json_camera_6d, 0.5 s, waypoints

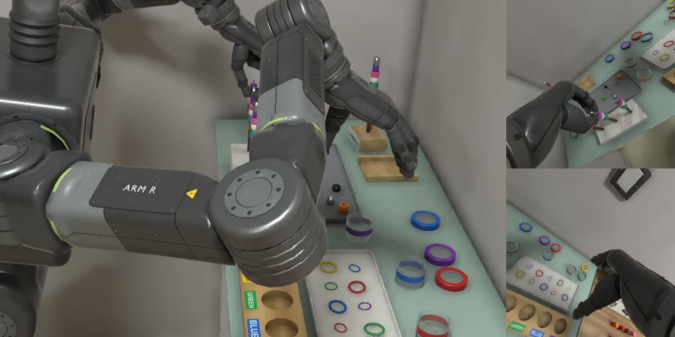R 142 -10 1123, -4 87 48, 100 0 8, 96, tips 15 -12 123, 21 106 124, 4 106 125, -13 107 122, -28 104 102. L 1 -144 1548, -5 87 49, -100 -4 -4, 5, tips 16 -36 124, 24 -54 125, 6 -58 125, -10 -41 57, -22 -41 52. Base. Camera 1584, 4 -87 -48
{"right": {"position": [0.142, -0.010, 1.123], "rotation": [-0.072, -0.484, 0.872, 0.996, 0.003, 0.084], "gripper": 0.096, "thumb": [0.015, -0.012, 0.123], "index": [0.021, 0.106, 0.124], "middle": [0.004, 0.106, 0.125], "ring": [-0.013, 0.107, 0.122], "little": [-0.028, 0.104, 0.102]}, "left": {"position": [0.001, -0.144, 1.548], "rotation": [0.019, 0.488, -0.873, -0.998, -0.036, -0.042], "gripper": 0.005, "thumb": [0.016, -0.036, 0.124], "index": [0.024, -0.054, 0.125], "middle": [0.006, -0.058, 0.125], "ring": [-0.010, -0.041, 0.057], "little": [-0.022, -0.041, 0.052]}, "base": [0.000, 0.000, 0.000]}

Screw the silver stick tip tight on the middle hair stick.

{"right": {"position": [0.142, -0.009, 1.123], "rotation": [-0.072, -0.484, 0.872, 0.996, 0.003, 0.084], "gripper": 0.096, "thumb": [0.015, -0.012, 0.123], "index": [0.021, 0.106, 0.124], "middle": [0.004, 0.106, 0.125], "ring": [-0.013, 0.107, 0.122], "little": [-0.028, 0.104, 0.102]}, "left": {"position": [0.002, -0.145, 1.548], "rotation": [-0.868, 0.203, -0.454, -0.495, -0.443, 0.748], "gripper": 0.000, "thumb": [0.014, -0.046, 0.121], "index": [0.023, -0.050, 0.123], "middle": [0.006, -0.052, 0.122], "ring": [-0.010, -0.042, 0.057], "little": [-0.022, -0.042, 0.051]}, "base": [0.000, 0.000, 0.000]}
